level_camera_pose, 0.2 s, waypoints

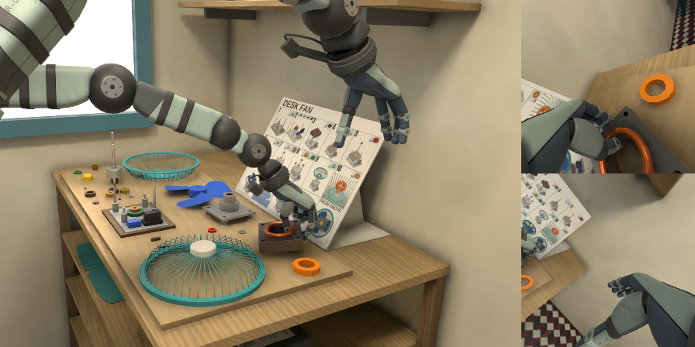R 160 158 702, 0 100 0, 86 0 52, 81, tips 13 -10 103, 18 89 104, 3 90 105, -11 90 102. L 94 426 954, 0 100 0, -100 0 -2, 15, tips 12 -24 105, 19 -52 105, 5 -52 104, -8 -34 50. Base. Camera 469, 1 30 96, 100 -4 0
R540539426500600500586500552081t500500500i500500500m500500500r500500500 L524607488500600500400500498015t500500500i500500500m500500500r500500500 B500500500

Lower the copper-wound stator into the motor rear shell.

L524601488500600500400500498000t505463481i498519491m499516492r500500499
